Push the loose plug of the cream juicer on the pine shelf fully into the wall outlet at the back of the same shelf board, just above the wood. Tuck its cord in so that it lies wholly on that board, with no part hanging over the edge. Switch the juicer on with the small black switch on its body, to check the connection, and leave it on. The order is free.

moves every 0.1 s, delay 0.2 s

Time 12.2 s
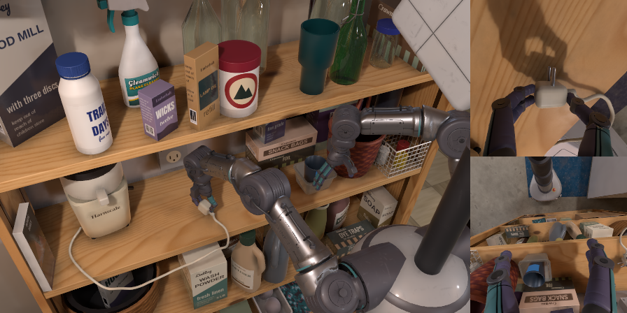C542 R560688436500600500408500460083t500450596i508549597m492549597e614642421 L479725446503600507584501445033t500524596i508480597m492480597e516669405

L499503498503454489500
L499504498504455490500
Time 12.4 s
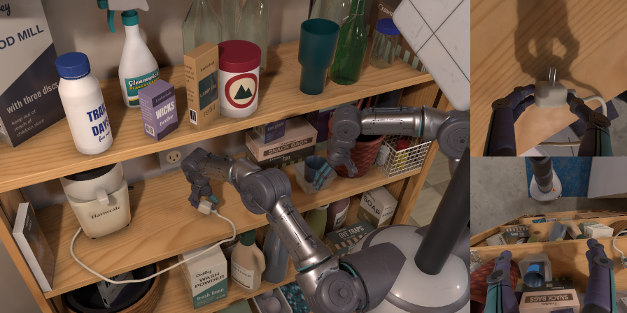C542 R560688436500600500408500460083t500450596i508549597m492549597e614642421 L479725446506599511597496477033t500524596i508480597m492480597e516669405

L500506498508457492500
L502508498512462494500
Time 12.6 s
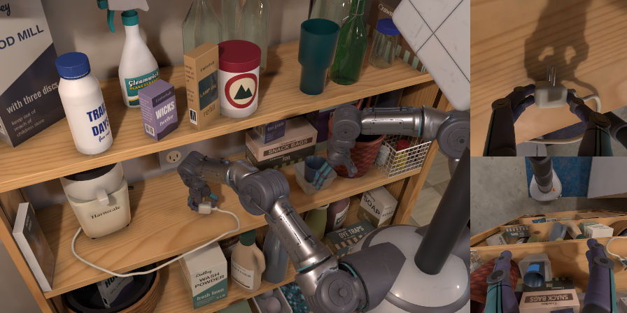C542 R560688436500600500408500460083t500450596i508549597m492549597e614642421 L478726446510598517599488511033t500524596i508480597m492480597e515669405

L502506498514474499500
L502504498516485505500
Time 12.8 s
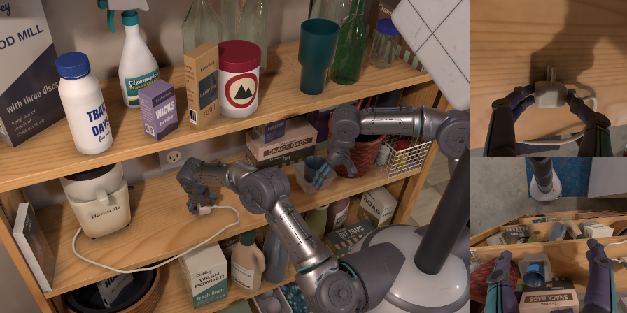C542 R560688436500600500408500460083t500450596i508549597m492549597e614642421 L478727446509596527590481540033t500524596i508480597m492480597e516667404

L502503498516492509500m500512497
L502503498516495510500
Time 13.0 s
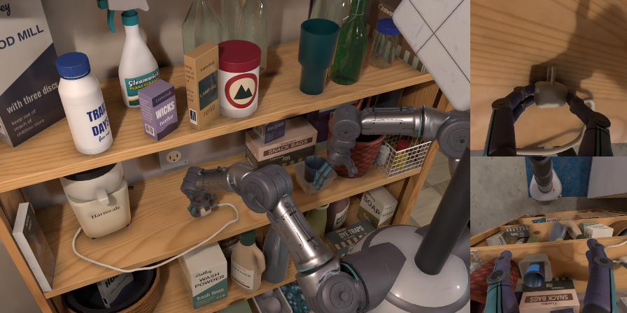C542 R560688436500600500408500460083t500450596i508549597m492549597e614642421 L478728446502592538582477552033t500524596i508480597m492480597e516663402

L501504498516495511500
L502505498516495511500
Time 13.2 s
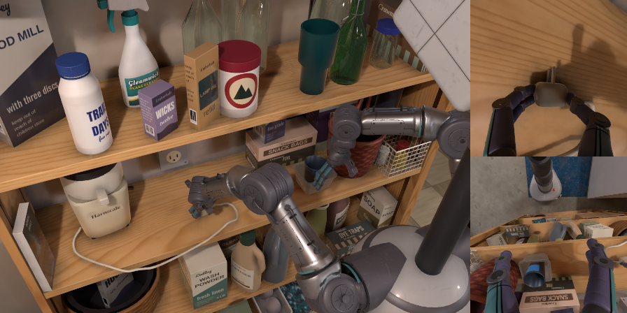C542 R560688436500600500408500460083t500450596i508549597m492549597e614642421 L478728446493587549581476553033t500524596i508481597m492480597e516659398

L503506498515496510500
L503505499514497509500
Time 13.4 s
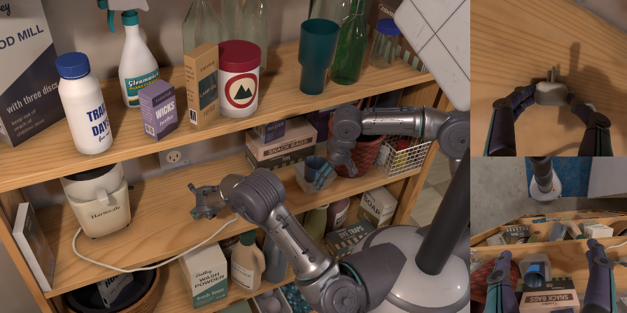C542 R560688436500600500408500460083t500450596i508549597m492549597e614642421 L478728446487581556581476554033t500525596i508481597m492480596e511657390

L501505499514497510500
L501504500515496511500
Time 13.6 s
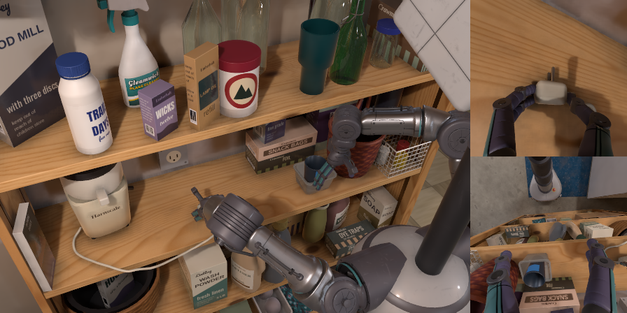C542 R560688435500600500408500460083t500450596i508549597m492549597e614642421 L479728446477571566581476554033t500525596i508481597m492480596e500661378

L500503500513496509500m500511498
L499503500510497507500
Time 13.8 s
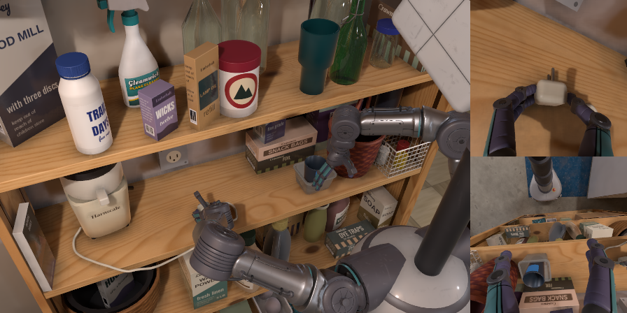C542 R560688435500600500408500460083t500450596i508549597m492549597e614642421 L479729445471562573581476553033t500525596i508482597m492480596e492671369

L499503500506498505500
L500502499503499502500
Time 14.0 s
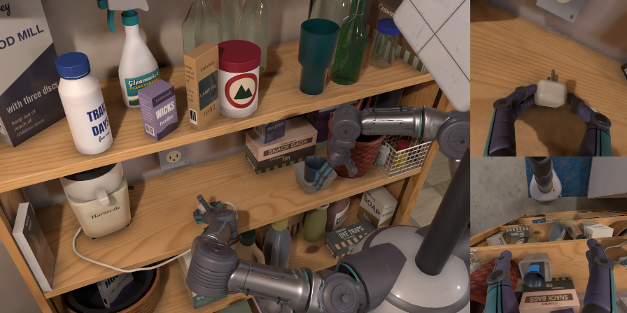C542 R560688436500600500408500460083t500450596i508549597m492549597e614642421 L479729445466555576581476553033t500525596i508482597m492480596e489679364

hold
L499503500
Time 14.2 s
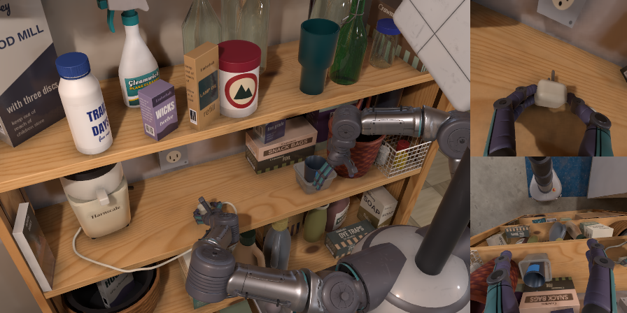C542 R560688436500600500408500460083t500450596i508549597m492549597e614642421 L479729446463550578581476554033t500525596i508482597m492480596e489681363

hold
L499502500t500484496i500509497m500513497
